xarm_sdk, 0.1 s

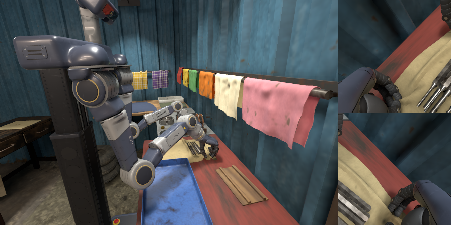R 501 -14 835, 4 0 -100, 98 20 4, 16, tips 15 33 124, 23 64 125, 6 64 125, -10 40 65, -22 39 59. L 497 191 832, 4 -1 -100, -98 21 -4, 0, tips 17 -48 118, 23 -60 123, 5 -58 121, -10 -40 63, -21 -39 57. Base. Camera 243 -713 1290, 9 95 -29, 99 -11 -5
right.set_servo_cartesian([501.2, -13.8, 835.1, 177.9, 0.2, 101.5])
right.set_gripper_position(143)
right.move_thumb(14.8, 33.1, 123.8)
right.move_index(23.5, 64.3, 125.3)
right.move_middle(6.2, 64.3, 125.1)
right.move_ring(-9.6, 40.1, 65.0)
right.move_little(-21.5, 39.0, 58.9)
left.set_servo_cartesian([497.4, 190.6, 832.2, -177.9, -0.2, -102.2])
left.set_gripper_position(0)
left.move_thumb(17.1, -48.4, 117.6)
left.move_index(22.6, -60.3, 122.9)
left.move_middle(5.3, -57.8, 121.1)
left.move_ring(-10.2, -39.8, 63.1)
left.move_little(-21.0, -39.0, 56.7)
base.move(0.0, 0.0, 0.0)

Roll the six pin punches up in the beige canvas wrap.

right.set_servo_cartesian([498.2, -15.0, 832.5, 178.0, 0.3, 101.5])
right.set_gripper_position(0)
right.move_thumb(19.8, 69.1, 105.8)
right.move_index(20.5, 45.3, 118.3)
right.move_middle(5.2, 47.3, 117.1)
right.move_ring(-9.5, 40.2, 61.8)
right.move_little(-20.5, 39.8, 56.8)
left.set_servo_cartesian([494.3, 191.5, 831.5, -178.0, -0.1, -102.2])
left.move_thumb(18.9, -66.9, 107.8)
left.move_index(20.8, -47.6, 119.1)
left.move_middle(5.5, -48.2, 116.9)
left.move_ring(-10.2, -39.8, 60.7)
left.move_little(-20.1, -40.0, 54.1)
base.move(-0.2, 0.0, 0.0)
